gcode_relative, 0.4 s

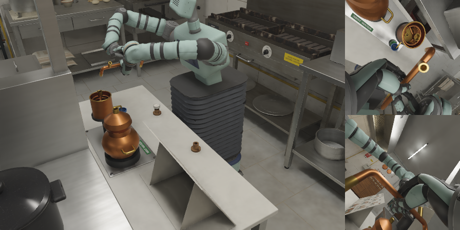R 521 71 359, 6 82 -56, -7 57 82, 9, tips 11 27 104, 18 48 105, 4 49 105. L 559 78 356, -4 -99 -10, 0 -10 100, 9, tips 12 -27 104, 17 -46 105, 3 -49 105. Base. Camera 998 1372 927, -40 -74 -54, -87 50 -3

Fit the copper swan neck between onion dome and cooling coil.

T1 G91 G1 X0.0 Y0.0 Z0.0 A0.0 B0.0 C0.0 S15.1
T1 M100 (thumb) -2.0 -20.3 6.4
T1 M100 (index) 1.8 12.0 4.3
T1 M100 (middle) -0.1 8.4 2.4
T2 G91 G1 X0.0 Y0.0 Z0.0 A0.0 B0.0 C0.0 S0.0
